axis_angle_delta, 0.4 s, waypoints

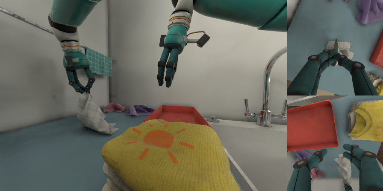R 497 -96 189, 18 14 -97, -86 50 -9, 40, tips 0 -29 146, 12 28 147, -12 28 147. L 608 217 161, 28 -13 -95, -3 -99 13, 0, tips 0 5 145, 12 -2 146, -12 -4 148. Base. Head -3 3. Camera 194 -5 158, 100 -5 -5, -5 -100 0

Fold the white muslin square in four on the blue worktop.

right position: 0.0 0.0 -0.1; gripper: 4.0; thumb: 0.0 0.0 0.0; index: 0.0 0.0 0.0; middle: 0.0 0.0 0.0
left position: -0.4 -2.3 4.5; rotation: 0.03 -0.99 0.17 6.3; thumb: 0.0 -2.9 -1.9; index: 0.0 2.2 -1.4; middle: 0.0 2.6 -1.5
base: 0.0 0.0 0.0
head: 0.1 0.1
